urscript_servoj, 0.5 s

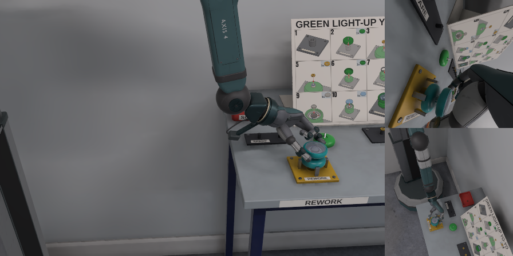R joints 4 100 70 -52 -66, 671 -71 64, 54 -59 -60, 74 68 0, 44, tips 15 7 124, 15 87 125, 6 44 74. Torso joints 938. Camera 263 -808 627, 14 83 -53, 98 -17 -2
servoj([0.0762, 1.7498, 1.2254, -0.9076, -1.1519])
rq_move(139)
set_thumb([0.015, 0.007, 0.124])
set_index([0.015, 0.087, 0.125])
set_middle([0.006, 0.044, 0.074])
set_torso([0.938])

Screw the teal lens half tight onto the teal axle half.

servoj([0.0798, 1.7270, 1.2393, -0.8632, -1.1095])
rq_move(171)
set_thumb([0.015, 0.014, 0.124])
set_index([0.015, 0.077, 0.125])
set_middle([0.006, 0.043, 0.074])
